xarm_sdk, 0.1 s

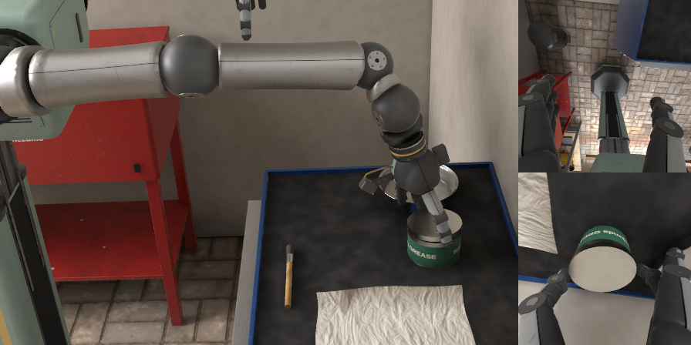R 796 -283 69, 27 2 -96, -28 96 -6, 89, tips 0 -57 145, 23 88 141, 0 50 147, -23 88 141. L 473 109 297, 0 0 -100, 0 -100 0, 126, tips 0 76 145, 23 -74 147, 0 -74 147, -23 -74 147. Camera 638 -1482 953, -9 84 -54, 100 6 -8
right.set_servo_cartesian([796.4, -282.6, 69.5, -176.5, 15.4, -162.8])
right.set_gripper_position(601)
right.move_thumb(0.0, -56.8, 145.2)
right.move_index(23.0, 87.5, 141.0)
right.move_middle(0.0, 50.1, 146.9)
right.move_ring(-23.0, 87.5, 141.0)
left.set_servo_cartesian([473.0, 109.3, 297.4, -179.9, 0.1, 0.1])
left.set_gripper_position(850)
left.move_thumb(0.0, 75.8, 144.9)
left.move_index(23.0, -74.1, 146.5)
left.move_middle(0.0, -74.1, 146.5)
left.move_ring(-23.0, -74.1, 146.5)

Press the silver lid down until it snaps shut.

right.set_servo_cartesian([796.7, -283.9, 67.0, -178.4, 15.1, -163.3])
right.set_gripper_position(501)
right.move_thumb(0.0, -46.4, 146.1)
right.move_index(23.0, 88.7, 140.6)
right.move_middle(0.0, 34.5, 146.8)
right.move_ring(-23.0, 88.7, 140.6)
left.set_servo_cartesian([473.1, 109.4, 297.0, -179.9, 0.1, 0.1])
